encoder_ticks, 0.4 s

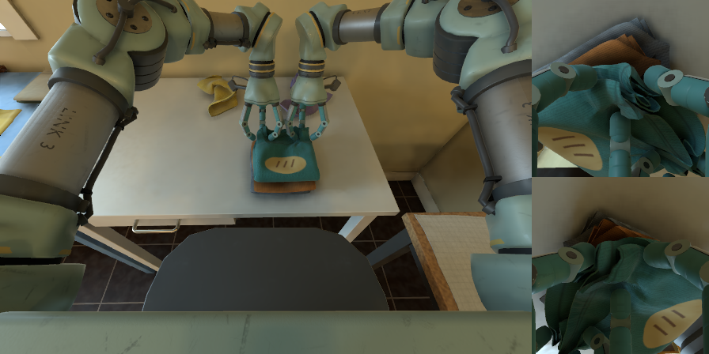R joints 107 12 -124 65 -81 101 9, 545 -106 871, -29 0 -96, -96 0 29, 41, tips 0 -29 146, 25 14 146, -24 14 146. L joints 105 -1 -123 53 -78 104 11, 543 9 871, -29 0 -96, 96 0 -29, 41, tips 0 29 146, 25 -14 146, -24 -14 146. Torso joints 261. Base. Head 0 54. Camera 100 -1 1286, 58 0 -82, 0 -100 0
3265,2186,637,2785,1131,3194,2153,41,0,-29,146,25,14,146,-24,14,146,3238,2035,650,2655,1155,3230,2170,41,0,29,146,25,-14,146,-24,-14,146,261,0,0,2048,2047,2667

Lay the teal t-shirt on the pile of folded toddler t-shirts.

3275,2188,631,2799,1133,3149,2180,43,0,-30,146,25,14,146,-26,15,147,3244,2041,656,2671,1144,3191,2199,43,0,29,146,25,-14,146,-26,-15,147,261,0,0,2048,2047,2665
